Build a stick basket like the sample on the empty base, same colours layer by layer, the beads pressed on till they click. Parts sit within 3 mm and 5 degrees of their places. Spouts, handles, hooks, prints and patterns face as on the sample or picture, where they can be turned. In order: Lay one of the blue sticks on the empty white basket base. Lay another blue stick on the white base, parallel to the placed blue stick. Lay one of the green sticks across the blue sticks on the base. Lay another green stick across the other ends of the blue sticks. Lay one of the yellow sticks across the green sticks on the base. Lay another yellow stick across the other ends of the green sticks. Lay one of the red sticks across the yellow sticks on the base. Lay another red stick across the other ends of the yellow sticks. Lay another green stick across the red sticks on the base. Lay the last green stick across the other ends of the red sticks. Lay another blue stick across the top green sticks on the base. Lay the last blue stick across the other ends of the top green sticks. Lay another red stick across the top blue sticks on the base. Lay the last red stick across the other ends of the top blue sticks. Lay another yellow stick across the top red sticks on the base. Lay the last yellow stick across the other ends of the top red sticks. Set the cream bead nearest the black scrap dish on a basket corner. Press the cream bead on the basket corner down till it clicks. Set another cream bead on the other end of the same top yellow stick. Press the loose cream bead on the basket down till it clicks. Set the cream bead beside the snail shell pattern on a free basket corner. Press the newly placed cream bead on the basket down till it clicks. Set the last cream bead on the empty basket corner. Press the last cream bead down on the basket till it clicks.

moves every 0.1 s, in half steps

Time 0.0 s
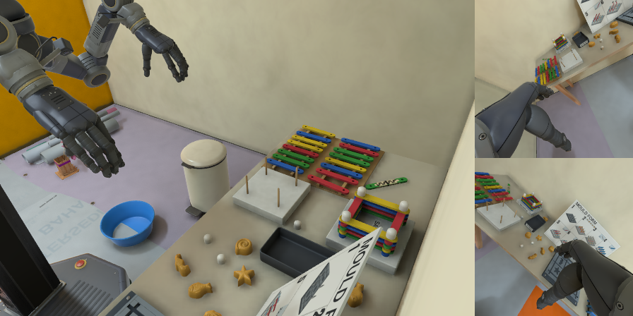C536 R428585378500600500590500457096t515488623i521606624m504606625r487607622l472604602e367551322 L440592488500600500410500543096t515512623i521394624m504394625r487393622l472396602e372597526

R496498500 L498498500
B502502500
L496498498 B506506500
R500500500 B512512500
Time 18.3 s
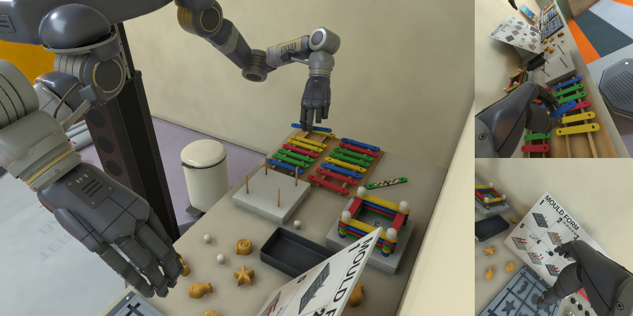C536 R462585320500600500590500457096t515488623i521606624m504606625r487607622l472604602e381580354 L543628465500600500528499596013t515468625i524440625m506439626r490460565l478461559e509610542

L470458421498440500500
L470460421498436500500
L468468421500434500500
L466476419500434502500
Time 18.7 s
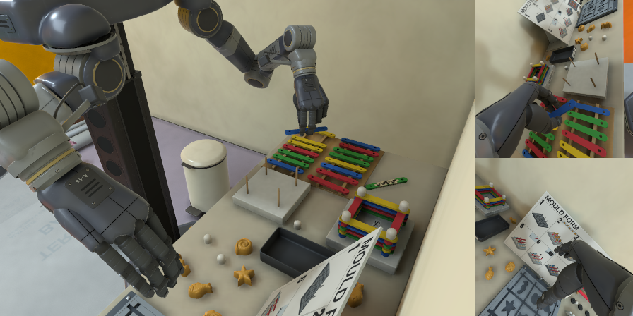C536 R462585320500600500590500457096t515488623i521606624m504606625r487607622l472604602e381580354 L537621449501600501487499599013t515468625i524440625m506439626r490460565l478461559e512612534

L467486415498434502500
L467494413498436500500
L467498413498440498500
L467498415498444500500e540482395
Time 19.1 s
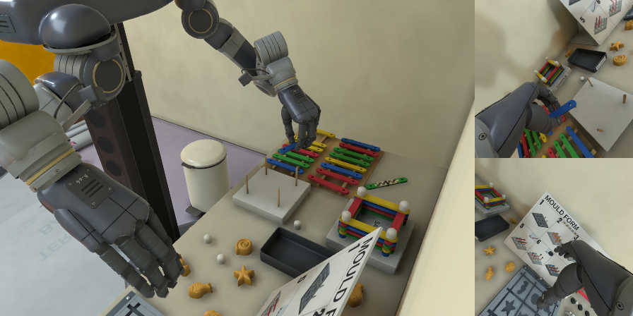C536 R462585320500600500590500457096t515488623i521606624m504606625r487607622l472604602e381580354 L528619428500600501439500579013t515468625i524440625m506439626r490460565l478461559e520612516

L469500415498450500500e533476390
L468504417498458500500e519478389
L473510434498472500500
L481516456498486500500
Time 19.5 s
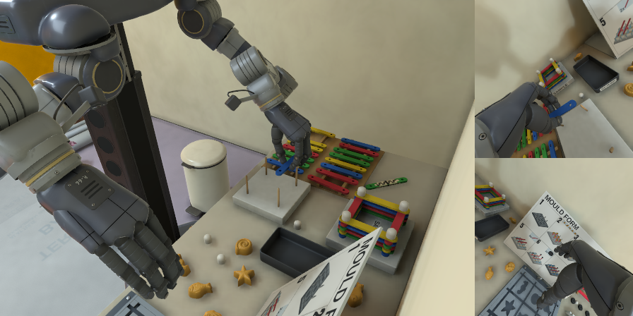C536 R462585320500600500590500457096t515488623i521606624m504606625r487607622l472604602e381580354 L522621411500600500420500560013t515468625i524440625m506439626r490460565l478461559e524608494

L490516479500494500500
hold
hold
hold
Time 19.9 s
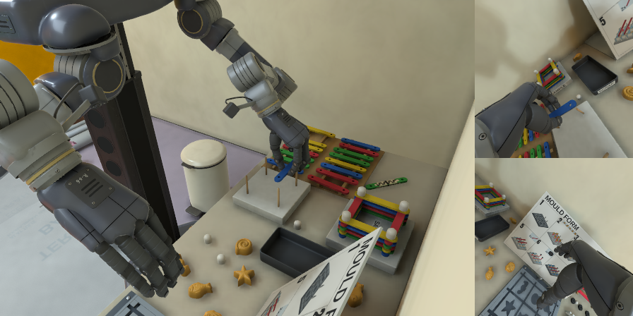C536 R462585320500600500590500457096t515488623i521606624m504606625r487607622l472604602e381580354 L521622410500600500419500559013t515468625i524440625m506439626r490460565l478461559e523608491

L498502502
L496510504
L496520504
L496522504
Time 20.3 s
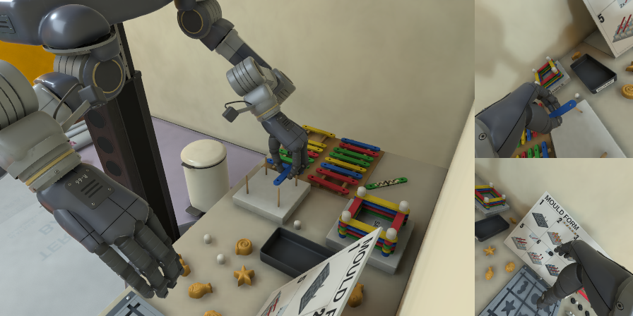C536 R462585320500600500590500457096t515488623i521606624m504606625r487607622l472604602e381580354 L521625410500600500419500559013t515468625i524440625m506439626r490460565l478461559e522609492

L496522504
L498518502
L502514500
L502510500
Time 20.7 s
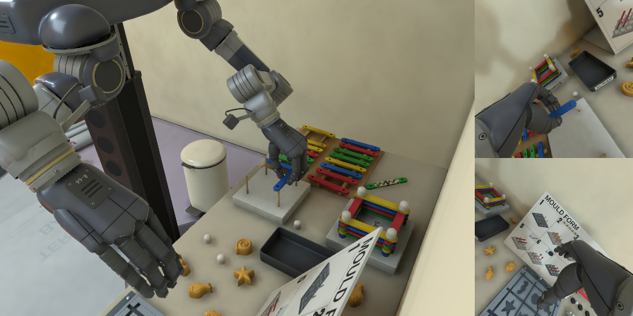C536 R462585320500600500590500457096t515488623i521606624m504606625r487607622l472604602e381580354 L521629410500600500419500559013t515468625i524440625m506439626r490460565l478461559e521611494

L500506502
L500504502
L500504502
hold
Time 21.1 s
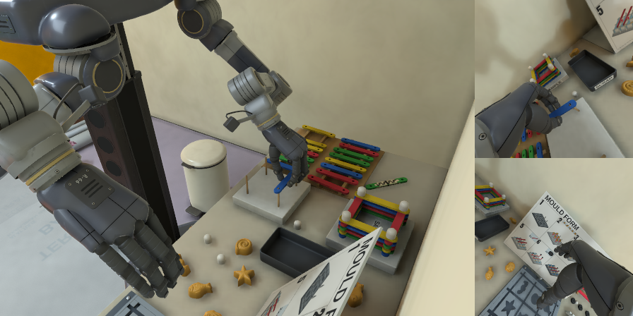C536 R462585320500600500590500457096t515488623i521606624m504606625r487607622l472604602e381580354 L521631409500600500419500559013t515468625i524440625m506439626r490460565l478461559e520612494

hold
hold
L498514502
L498528502
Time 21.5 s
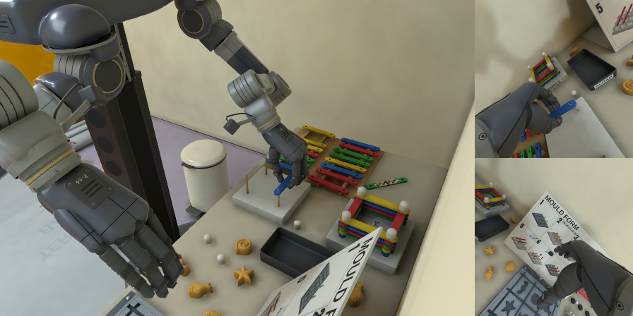C536 R462585320500600500590500457096t515488623i521606624m504606625r487607622l472604602e381580354 L521633409500600500419500559013t515468625i524440625m506439626r490460565l478461559e520612495

L498538504e489512517
L500542504e488512519
L500538502e489512515
L500530502
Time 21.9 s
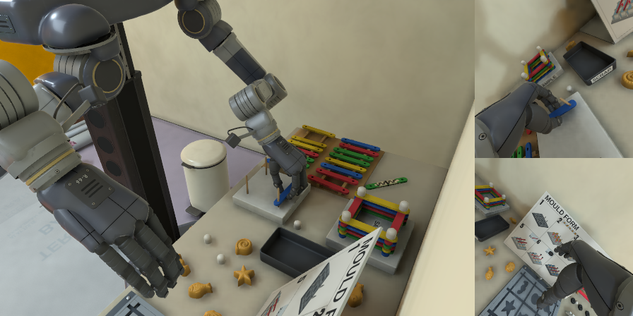C536 R462585320500600500590500457096t515488623i521606624m504606625r487607622l472604602e381580354 L521641410500600500419500559013t515468625i524440625m506439626r490460565l478461559e517615498

L500516502
L498504502
hold
hold
Lt500498499l500500499
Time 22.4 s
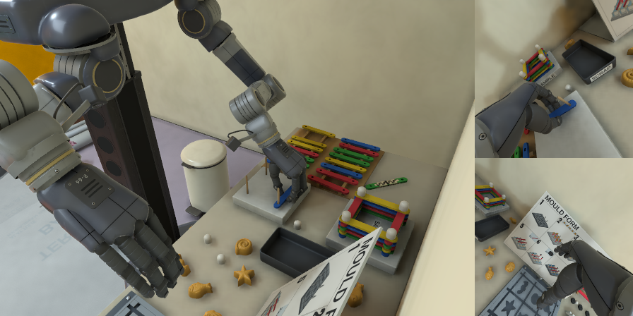C536 R462585320500600500590500457096t515488623i521606624m504606625r487607622l472604602e381580354 L521643409500600500419500559013t515468625i524440625m506439626r490460565l478461559e516616499

Lt500499500i500501500m500501500l500500499
Lt500501500i500499500m500499500l500500501
Lt500502500i500498500m500498500l500500501
Lt500504500i500496500m500496500
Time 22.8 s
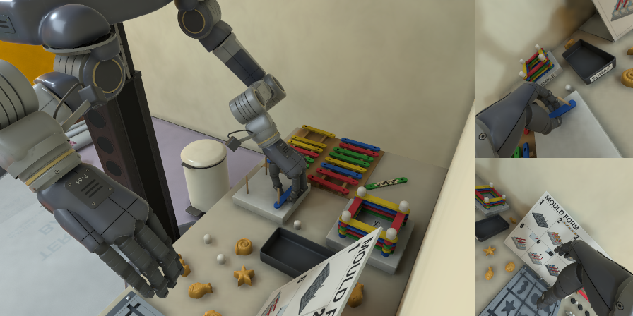C536 R462585320500600500590500457096t515488623i521606624m504606625r487607622l472604602e381580354 L521643409500600500419500559015t515469625i524439626m506438626r490460565l478461559e516616499

Lt500505500i500496500m500496500
hold
Lt500503500
L500496502t500502500
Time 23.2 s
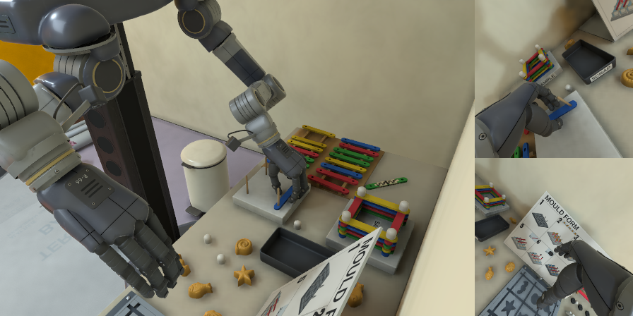C536 R462585320500600500590500457096t515488623i521606624m504606625r487607622l472604602e381580354 L521643409500600500419500559023t514473625i524435626m506434626r490460565l478461559e516616499

L500486502
L500474502t501500500
L498456504500506500500t501499500r500500501l501500500
L498442504500514500500t500498500
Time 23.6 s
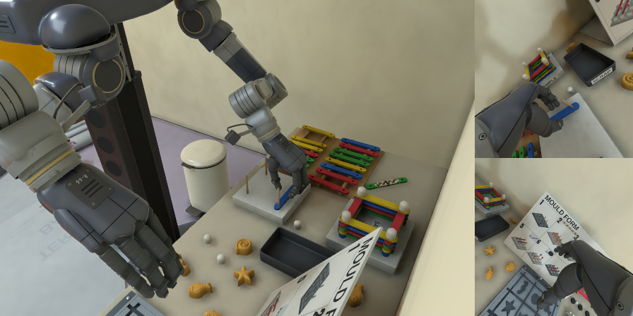C536 R462585320500600500590500457096t515488623i521606624m504606625r487607622l472604602e381580354 L521637409500600500420500560024t515474625i524435626m506434626r490460565l478461559e518614497

L502434504498524500500r500500501e532470501
L508434507500536500500e535468511
L525446518500546500500e529474534
L540462529500552500500
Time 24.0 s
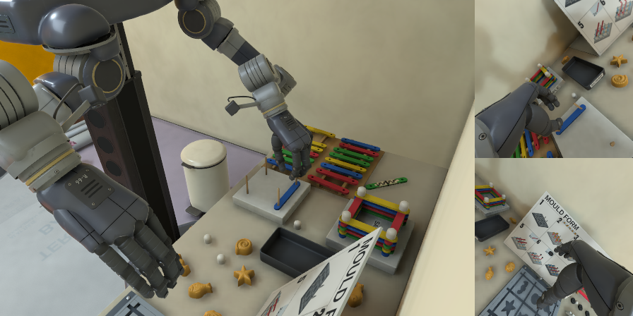C536 R462585320500600500590500457096t515488623i521606624m504606625r487607622l472604602e381580354 L523624411500600500438500579022t515472625i524435626m506434626r490460566l479461559e525608500

L551480538500558500500
L557496541500562500500
L557502541500566500500
L557504541500568500500
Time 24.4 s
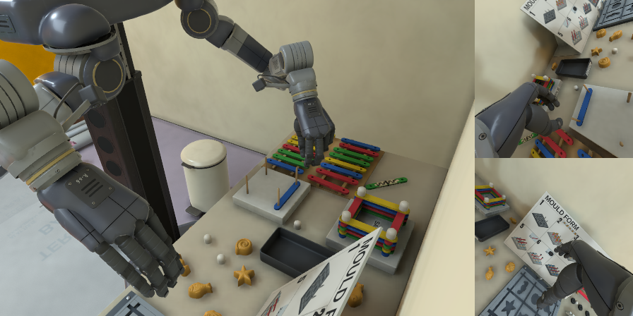C536 R462585320500600500590500457096t515488623i521606624m504606625r487607622l472604602e381580354 L535622419500600501480499598022t515472625i524435626m506434626r490460566l479461559e527605514

L557510539498566500500
L553520538498564500500
L547534534500562500500
L542544529500558500500
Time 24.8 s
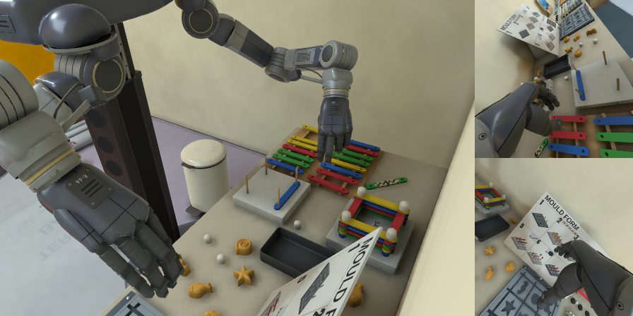C536 R462585320500600500590500457096t515488623i521606624m504606625r487607622l472604602e381580354 L548627426500600500527500596022t515472625i524435626m506434626r490460566l479461559e530601517

L534546527500550500500
L528542522500542498500
L521532518500530498500
L515520513500518500500
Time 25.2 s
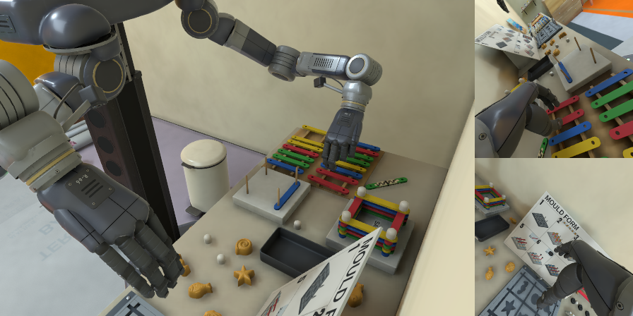C536 R462585320500600500590500457096t515488623i521606624m504606625r487607622l472604602e381580354 L555636431500600500556500583022t515472625i524435626m506434626r490460566l479461559e532599514

L508510507
hold
hold
hold
L509504519t500498499i500501499m500502499e501494512
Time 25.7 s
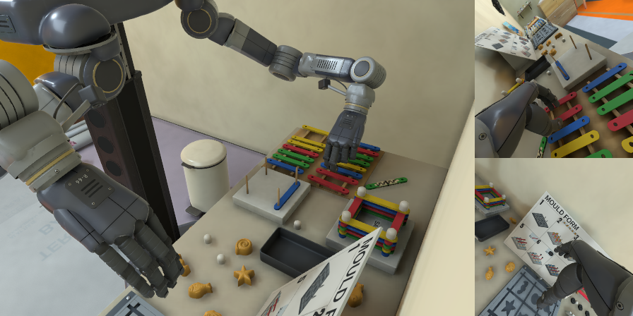C536 R462585320500600500590500457096t515488623i521606624m504606625r487607622l472604602e381580354 L556637431500600500559500581022t515472625i524435626m506434626r490460566l479461559e532598513

L519512534r500500499
L521524534i500501500r500500501
L514534523t500499500r500500499
L507532513l500500499
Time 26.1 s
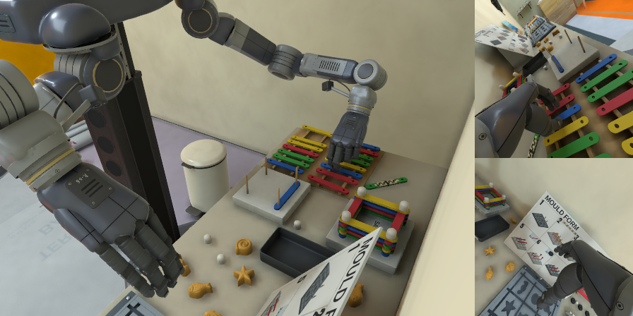C536 R462585320500600500590500457096t515488623i521606624m504606625r487607622l472604602e381580354 L560642437500600500559500581019t515470624i524436625m506436625r490460566l479461559e531599515

L500524504500500498500
L498516500
L498510500
L498506500
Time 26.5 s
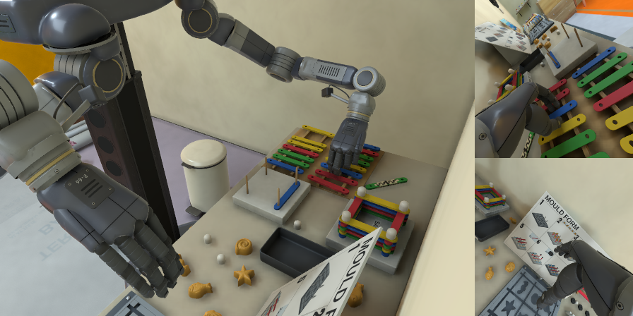C536 R462585320500600500590500457096t515488623i521606624m504606625r487607622l472604602e381580354 L560646437500600500558500581018t515470624i524436625m506437624r490460565l479461558e530600515

hold
L498500502
hold
hold
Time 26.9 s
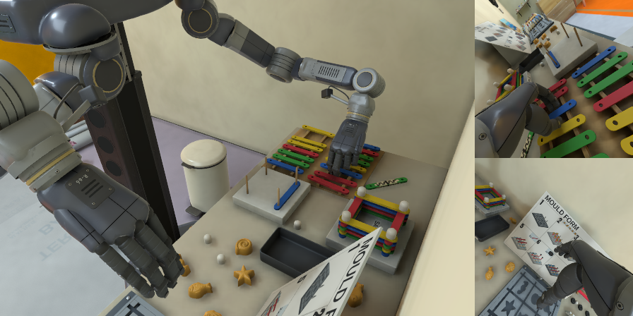C536 R462585320500600500590500457096t515488623i521606624m504606625r487607622l472604602e381580354 L560647437500600500559500581018t515470624i524436625m506436625r490460565l479461558e530601515

hold
Lt500498500i500503500m500502500r500500502l500500501
Lt500496500i500505500m500504500
Li500505500r500500501
Lt500501500m500504500
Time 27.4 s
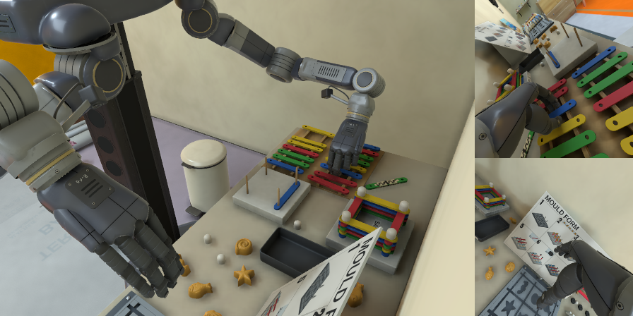C536 R462585320500600500590500457096t515488623i521606624m504606625r487607622l472604602e381580354 L560647437500600500559500581013t515468624i524439626m506439625r490460566l478461559e530601515

Lt500499500i500501500m500499500
L500496502t500499500r500500499
L498484502l501500499
L496468502t501497499m500501500r500500499
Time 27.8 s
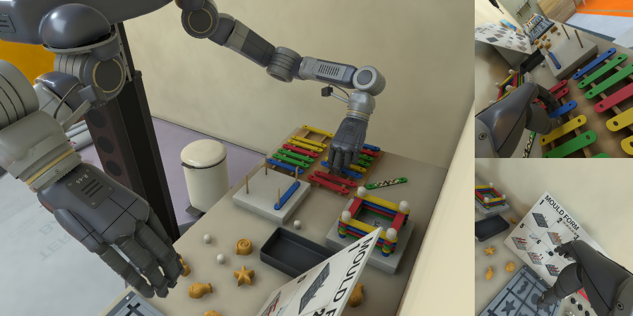C536 R462585320500600500590500457096t515488623i521606624m504606625r487607622l472604602e381580354 L560644437500600500559500581014t515468625i524440626m506438625r490460565l479461559e530600515

L490448501500490500500i499501499
L480434498500480500500e500492524
L468430495500468500500r500500499e494498530
L459432491500458500500e488508529
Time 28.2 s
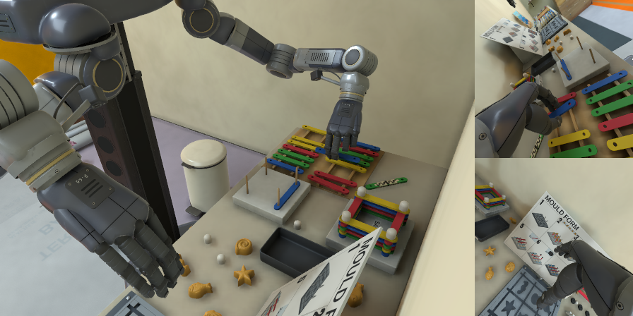C536 R462585320500600500590500457096t515488623i521606624m504606625r487607622l472604602e381580354 L555630436501600500542499591013t515468624i523439625m506439625r490460565l479461558e530599520

L453438488498450502500e484512527
L447444488498444502500t500498500
L437458487500438500500
L429474484502436500500
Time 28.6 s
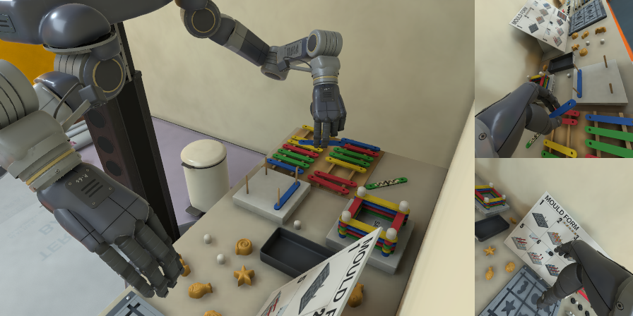C536 R462585320500600500590500457096t515488623i521606624m504606625r487607622l472604602e381580354 L542620433501600500500500600014t515468624i523439625m506439625r490460564l479461558e526602525

L423488480500434502500
L421496480498434502500
L419498480498436500500
L421498480500438500500
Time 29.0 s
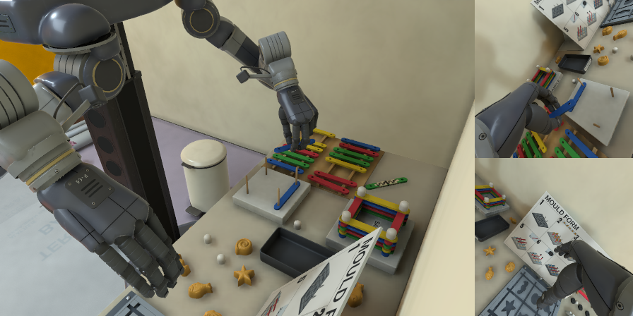C536 R462585320500600500590500457096t515488623i521606624m504606625r487607622l472604602e381580354 L525619429501600500454500589014t515468624i523439625m506439625r490460564l479461558e522609520

L423500480500440502500
L425500482500446502500e507504410
L427502482500454500500e503500410
L433506485498464498500e492502417
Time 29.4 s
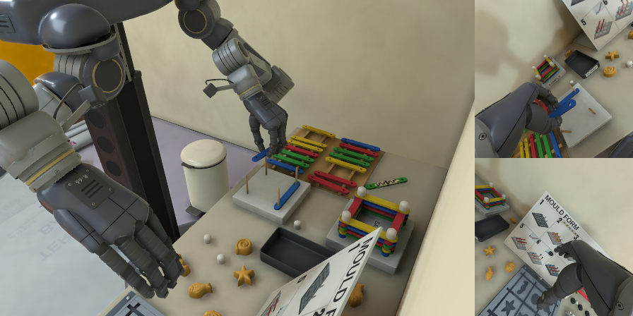C536 R462585320500600500590500457096t515488623i521606624m504606625r487607622l472604602e381580354 L508620424500600500424500565014t515468624i523439625m506439625r490460564l479461558e522610501

L453514490500478500500
L472518496500490502500
L488512499500496502500
hold
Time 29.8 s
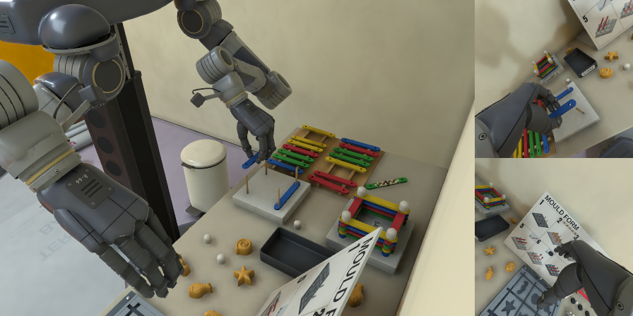C536 R462585320500600500590500457096t515488623i521606624m504606625r487607622l472604602e381580354 L503622423500600500419500559014t515468624i523439625m506439625r490460564l479461558e520612494

L500500502
hold
L498502502
L496510502500502498500
L496520504
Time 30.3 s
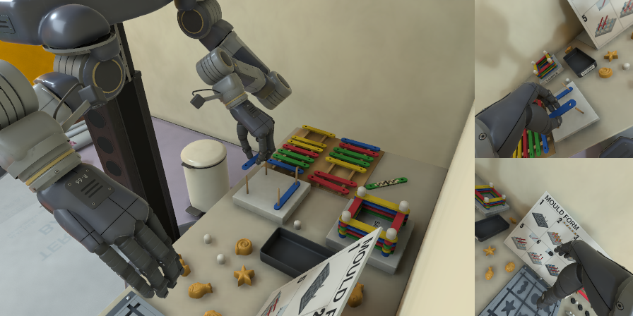C536 R462585320500600500590500457096t515488623i521606624m504606625r487607622l472604602e381580354 L503624423500600500420500559014t515468624i523439625m506439625r490460564l479461558e520612494

L494524504500504500500
L494522504
L498518500498504500500
L502514500
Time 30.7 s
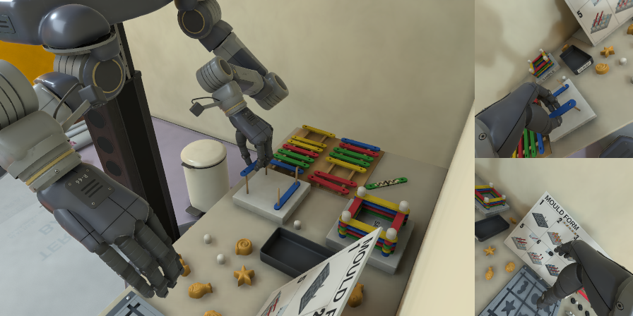C536 R462585320500600500590500457096t515488623i521606624m504606625r487607622l472604602e381580354 L502628423500600500421500561014t515468624i523439625m506439625r490460564l479461558e518614498

L502510500500500500500
L500506502
L500504502
L500504502
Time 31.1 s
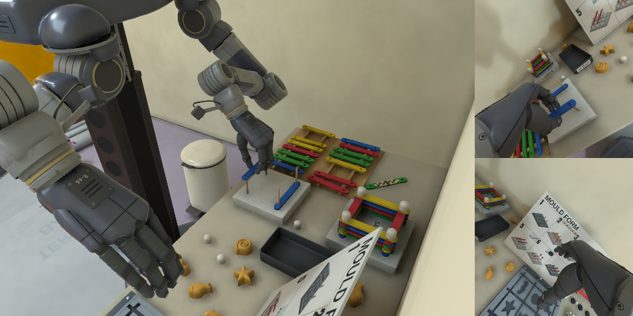C536 R462585320500600500590500457096t515488623i521606624m504606625r487607622l472604602e381580354 L502630423500600500421500561014t515468624i523439625m506439625r490460564l479461558e517615499

hold
hold
hold
L498514502
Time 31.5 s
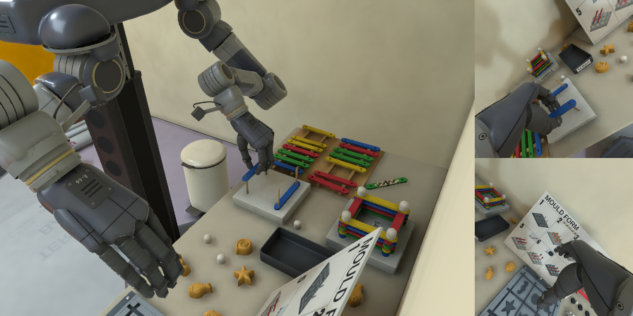C536 R462585320500600500590500457096t515488623i521606624m504606625r487607622l472604602e381580354 L502631423500600500421500561014t515468624i523439625m506439625r490460564l479461558e517615500

L498530502
L498538504e492506523
L500542504
L500538502
